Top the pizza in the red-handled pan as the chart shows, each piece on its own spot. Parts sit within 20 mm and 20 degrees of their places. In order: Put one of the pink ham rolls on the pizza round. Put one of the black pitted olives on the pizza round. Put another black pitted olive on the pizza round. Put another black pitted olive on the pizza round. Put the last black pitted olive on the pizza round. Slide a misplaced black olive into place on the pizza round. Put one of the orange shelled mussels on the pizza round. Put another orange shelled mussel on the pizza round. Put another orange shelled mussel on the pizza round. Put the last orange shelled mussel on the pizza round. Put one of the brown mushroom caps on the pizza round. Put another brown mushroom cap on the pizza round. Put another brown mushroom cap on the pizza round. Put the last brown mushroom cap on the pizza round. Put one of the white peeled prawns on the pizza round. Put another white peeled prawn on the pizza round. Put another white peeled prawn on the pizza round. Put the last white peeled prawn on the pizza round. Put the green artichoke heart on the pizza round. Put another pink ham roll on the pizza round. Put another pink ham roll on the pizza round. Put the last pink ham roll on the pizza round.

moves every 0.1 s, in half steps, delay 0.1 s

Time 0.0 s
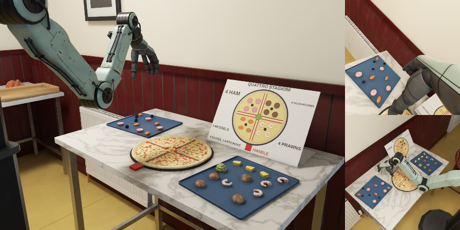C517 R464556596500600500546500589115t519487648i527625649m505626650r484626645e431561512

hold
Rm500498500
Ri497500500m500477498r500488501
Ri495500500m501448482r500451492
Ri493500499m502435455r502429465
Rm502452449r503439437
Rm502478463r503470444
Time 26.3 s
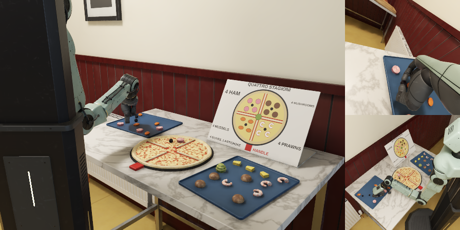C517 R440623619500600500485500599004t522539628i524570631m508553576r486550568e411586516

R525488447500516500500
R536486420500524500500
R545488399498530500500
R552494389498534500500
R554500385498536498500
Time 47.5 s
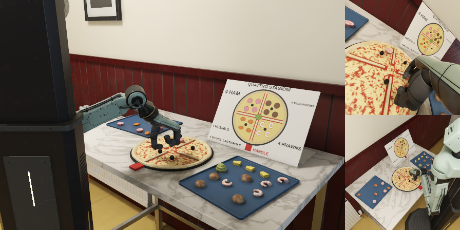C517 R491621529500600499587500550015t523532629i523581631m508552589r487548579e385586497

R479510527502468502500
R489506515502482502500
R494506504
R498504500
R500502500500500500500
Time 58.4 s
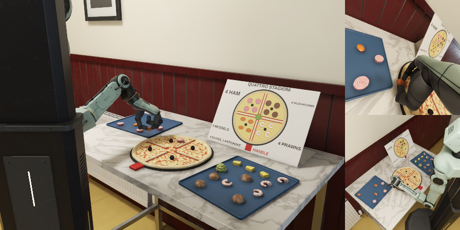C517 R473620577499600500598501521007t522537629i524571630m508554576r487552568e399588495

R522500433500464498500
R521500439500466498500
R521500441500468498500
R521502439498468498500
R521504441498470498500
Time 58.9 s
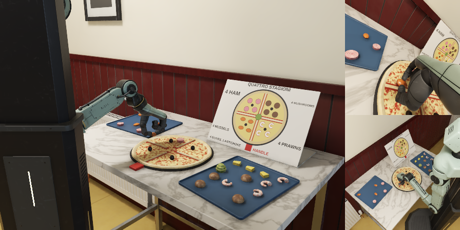C517 R479620561500600501587500550007t522537629i524571630m508554576r487552568e390587490

R519510443500470498500
R519514443500470500500
R515526451498474500500
R512536465498482500500
R507534482498490500500
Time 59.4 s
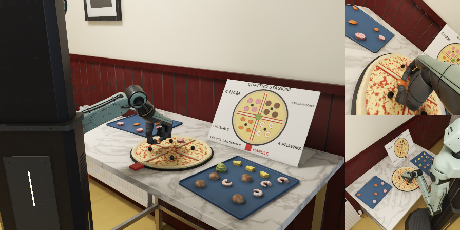C517 R484625544500600500568500573007t522537629i524571630m508554576r487552568e386586495

R502522494t501506498i500496499
R500512500t500502499i500498500
R500506500t500499500i500501500
R500504500
Rt500499500
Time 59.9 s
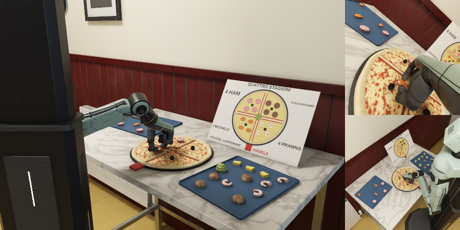C517 R485629543500600500566500575007t522536629i524572631m508554576r487552568e386586496

Rt500498500i500501500
Rt500496500i500503500
Rt500494500i499508499m500499503r500499503
Ri499508500m500500507r500497507
R500498500t500499500i499504500m500500507r500497508
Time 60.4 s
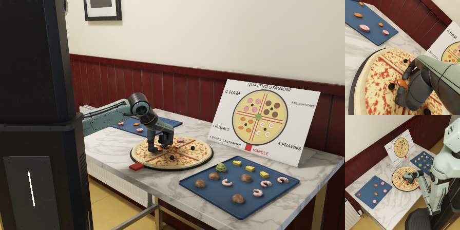C517 R485629543500600500566500575013t522532629i524576630m508553576r487552568e386586496

R500488500t500502500i499501501m500500507r500498508
R500476500t500499500i499503500m500500506
R500462504t500499500m500499506r500500503
R497458510i500502500
R492470530500504502500r500500501
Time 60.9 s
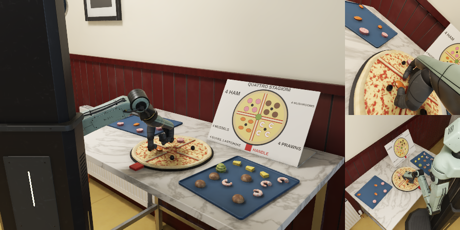C517 R485624543500600500566500575019t522530629i523583630m508553588r487549579e387587496

R487486553500508502500
R482494573500510500500
R480498583502510500500
R478500585502512500500
R477500587502512500500
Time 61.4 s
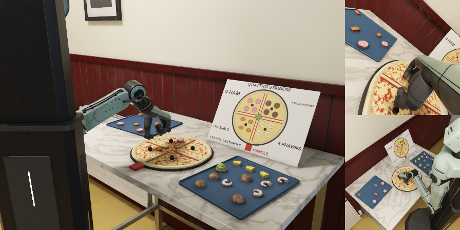C517 R481620559500600500571501570019t522530629i523583630m508552589r487549579e391587493

R477500589502512500500
R475498595502512500500
R473500602500514500500
R472500608500514500500
R470500618502516500500
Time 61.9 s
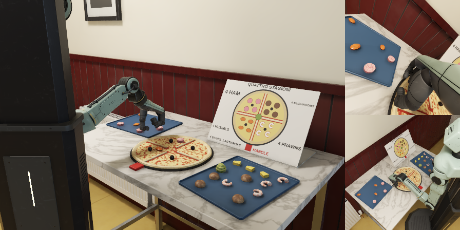C517 R474620584500600499580500560019t522530629i523583630m508552589r487549579e401588498

R468500622502516500500
R468498622502516500500
R468498622502516502500
R468498622502516500500
R468500620502516500500
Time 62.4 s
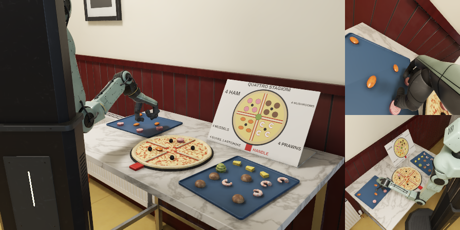C517 R465620618500600500588500547019t522530629i523583630m508552589r487549579e411585522

R468500620502516500500
R470500614500516500500
R473500600500514500500
R477504587502512500500
R480508577502510500500
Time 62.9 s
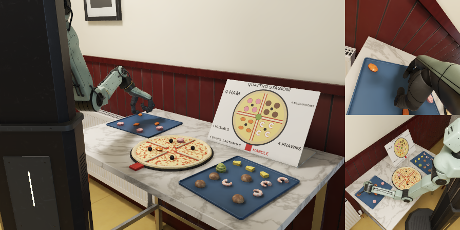C517 R457621649500600499595500532019t522530629i523583630m508552589r487549579e413573552

R483510565502508500500
R487512557502506500500
R489514553502506502500
R490512543502506502500
R492510532502504500500
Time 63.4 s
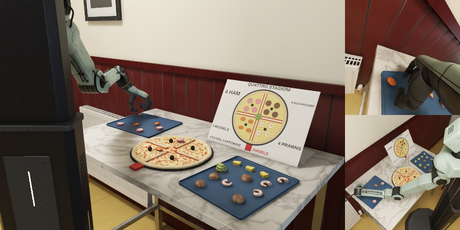C517 R452624667500600499597500525019t522530629i523583630m508552589r487549579e412558571

R495508518
hold
hold
R502500500
R502502500500502500500
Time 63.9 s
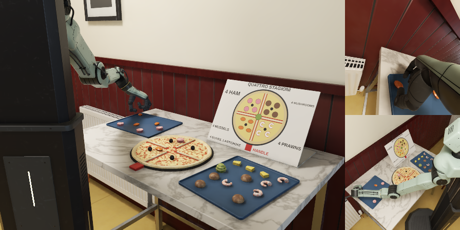C517 R451625672500600500597500523019t522530629i523583630m508552589r487549579e412552577

hold
R500500500500500500500
hold
hold
R500506500
R500514500
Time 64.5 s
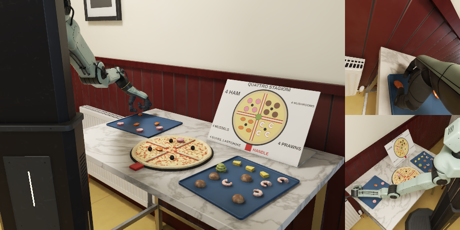C517 R451626672500600500598500522019t522530629i523583630m508552589r487549579e412552577

R500522500
R500524500t500501500i500499500
R500520500t500505500i500495500
R500512500t500508500i501492500
Rt500511500i501490500
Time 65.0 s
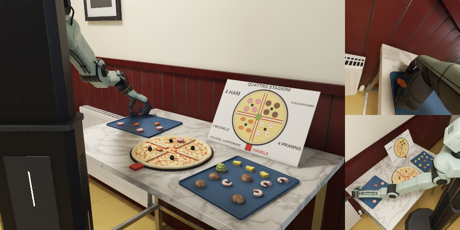C517 R451631672500600500598500522017t522531629i523582631m508552589r487549579e412549579

Rt500499499i500499499
Rt500500499i500499499m500500498r500500498
Rt501501497i501497497m500500496r500500496
Rt501504498i501495498
R500492500t501505499i501495499m500500496r500500496
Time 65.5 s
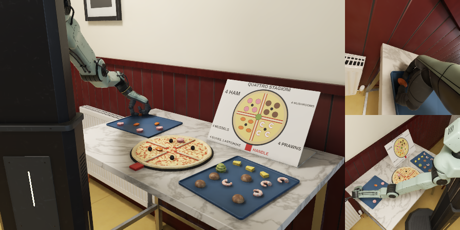C517 R451631672500600500598500522008t522536628i524575630m508552588r487549578e412549579

R500484500m500500496r500500497
R500474500t500505499m500500496r500500497
R500468500i500495498m500500496r500501497
R500472500t500503499i500497499m500500496r500501497
R500482500t500503500i500497500m500500496r500501497
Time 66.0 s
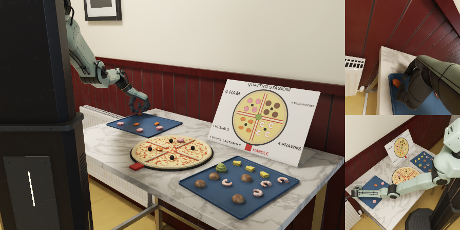C517 R451626672500600500598500522001t523541627i525570629m508552581r487549572e412551577

R500490500t500498502i500501502m500500510r500499508
Rt500501502i500500502
Rt500499501m500501509
Rt500500501i500500501m500501503r500500503
Rt499499500i499503500
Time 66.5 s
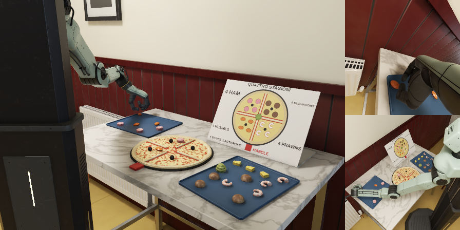C517 R451624672500600500598500522000t523542628i525569630m508552589r487548579e412552577

R500496500t500495500i499506500
R500490500t500492501i499509500
R500486500500498500500t500489502i499510500
R498484502500494500500t500491500i499508500
R496492504500488500500t500495500i499505500
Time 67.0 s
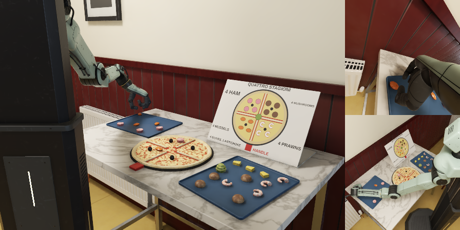C517 R451621672500600500597500523014t522533630i523579630m508553590r487548580e412553576

R494504506500482500500t500498499
R494514508500480500500
R495520510500480500500
R496518506500484500500
R498514502500490500500
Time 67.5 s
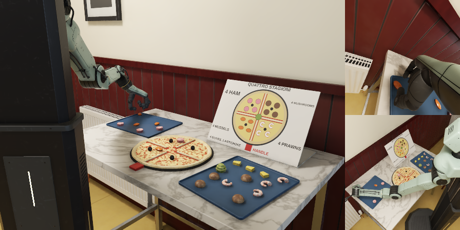C517 R450624674500600499591500540019t522530629i523583630m508552590r487548580e412555574

R498508502
hold
hold
hold
R500502500
hold
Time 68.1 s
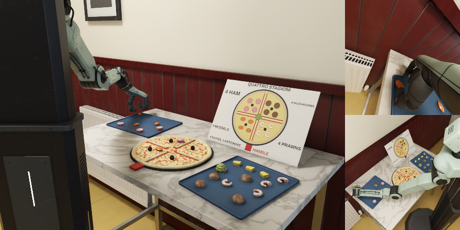C517 R450625675500600500591500542019t522530629i523583630m508552590r487548580e412556574

hold
R504498498500490500500t500499500i500502500
R508500496500480500500t500495500i500505500
R506500496500462500500t499494500i499506500
R504498500502446500500
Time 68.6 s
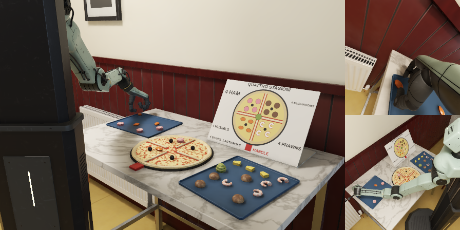C517 R450626674500600499585500552023t522527629i523586630m508552590r487548580e413558571

R502500502502442502500t500498500
R502502502500444502500
R502502502500444500500
R502502502502444500500
R502502500502446502500
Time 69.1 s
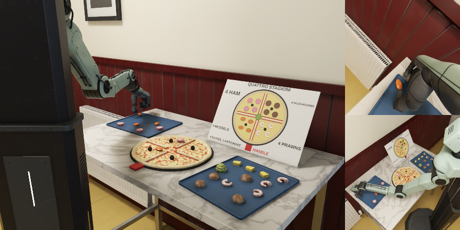C517 R451626675501600499546500589028t522524629i522589630m508552590r487548580e418564563

R500502500500446502500
R500502502500446502500
R502504504500446502500
R502504504500448502500
R500504500500460502500
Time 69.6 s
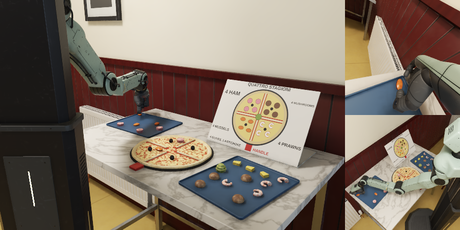C517 R451627675501600500496500600028t522524629i522589630m508552590r487548580e426561564

R500504500500474502500
R500508500500488502500
R498512500
R498510500
R500506500500500500500
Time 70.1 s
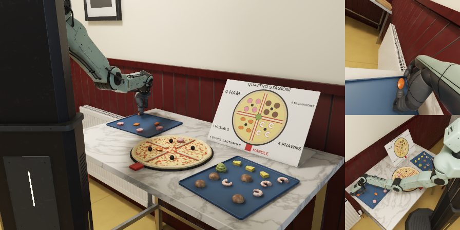C517 R451629675500600500480500598028t522524629i522589630m508552590r487548580e430556568

R502502494
R501500488
R503500484
R503500482
R503506484
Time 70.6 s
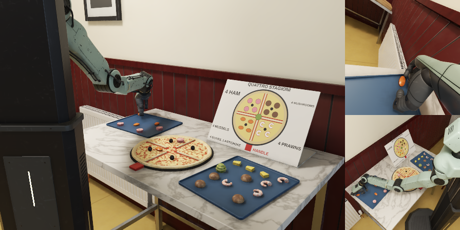C517 R451630672500600500480500598028t522524629i522589630m508552590r487548580e430558566

R503508488
R503508486
R503506486
R503502490
R502500492
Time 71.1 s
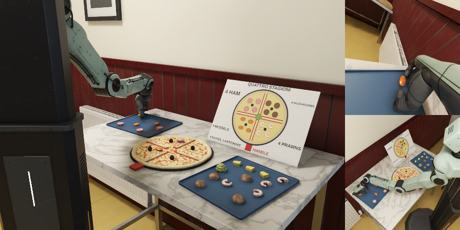C517 R452631669500600500480500598028t522524629i522589630m508552590r487548580e429562562

R500498498
R498494504
R498486506
R498480504
R498478502500506500500
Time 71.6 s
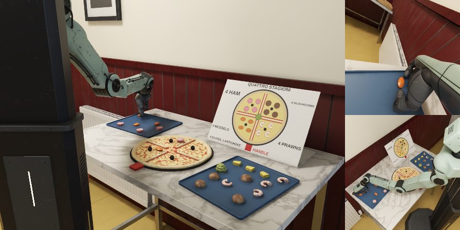C517 R452628669500600500480500598028t522524629i522589630m508552590r487548580e429562562

R500482500500518500500t500502500i500498500
R500490498500534500500t500505500i501495500
R500494498500548500500
R500498498500554500500t500501500i500499500
R500496500500556498500t500502499i500498499m500500498r500500499
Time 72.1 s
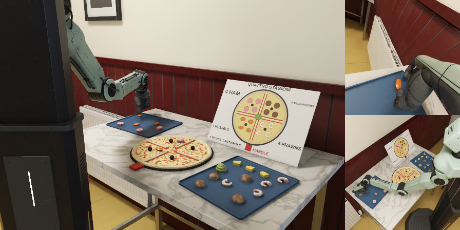C517 R452626669499600500509500600021t522528629i523585630m508552590r487548580e425566558

R498496500500556498500t500501500i500498500m499500500r499500500
R498498498500556498500t500499500i500498500m499500500r499500500
R498500498500558498500t500501500i500496500m500500499r500500499
R500498500500558498500t500499500i500499500m501500500r501500500
R500498500500558498500t500502500i500498500m501500500r501500499
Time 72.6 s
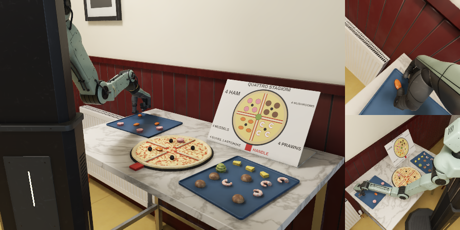C517 R452625668500600500560500580019t522529628i523582630m508552589r486548579e418569557

R498500498498560500500t500501500i500502500m500500501r500500501
R496502498498560500500
R498500500498558498500
R498498500498552498500
R498498500500538498500
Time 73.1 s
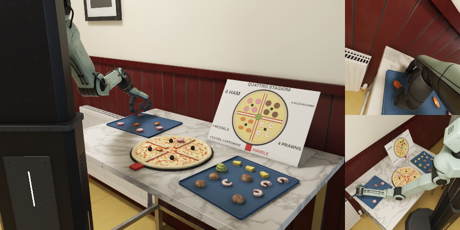C517 R452625668499600500595500533019t522530628i523583630m508552589r486548580e412560569

R500500498500524498500
R500500500498510500500
R500500500
hold
R500502500
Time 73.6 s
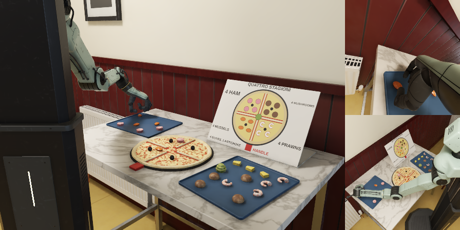C517 R452625668500600500598500522019t522530628i523583630m508552589r486548580e412557572

hold
hold
R498500500
R498508502500496500500
R496516502500494500500
R498522500500496500500
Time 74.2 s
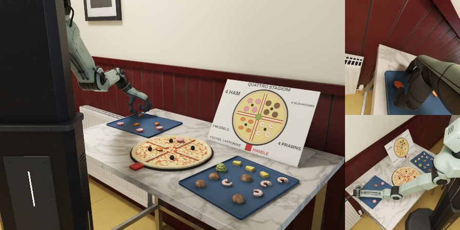C517 R451627668500600500597500524019t522530628i523583630m508552589r486548580e412557572

R498526500t500501500i500499500
R500520500t500505500i500495500
R500512502t500508500i501492500
Rt500511500i501490500
Rt500498500i500499500
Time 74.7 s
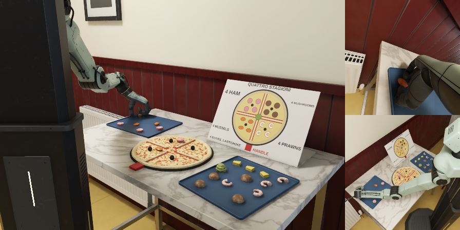C517 R451632668500600500597500525008t522537628i524576630m508552589r486548580e412556573

Rt500498499i500499499m500500498r500500498
Rt501500498i501498498m500500496r500500496
R500500500t501504498i501495498
R500492500t501505499m500500496r500500496
R500482500t500505499i500496499m500500496r500500497
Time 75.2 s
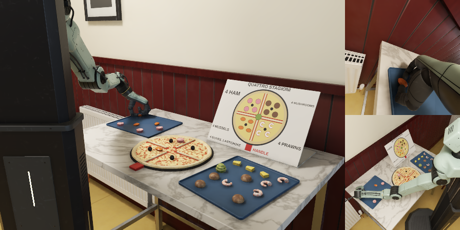C517 R451632668500600500597500525008t523536627i524574629m508553586r486548576e412556573

R500472500i500496499m500500496r500500497
R500466498m500500496r500501497
R500472500i501495499m500500496r500501497
R500482500t500505499r500501497
Rt500505498m500500497r500501497
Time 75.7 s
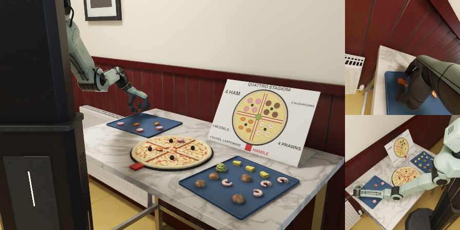C517 R451624668500600500597500525007t523537628i524574630m508553579r486549571e412558571

R500498500t500506498m500501497r500501497
hold
Ri501495498r500502498
R500500498
R503496486500498500500
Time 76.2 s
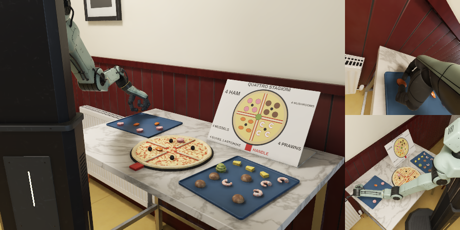C517 R451624668500600500597500525006t522538629i524573630m508554576r486551567e412558571

R507492472500494500500
R510488453500492500500
R513486437500492500500
R514488427500490500500
R518494417500488500500
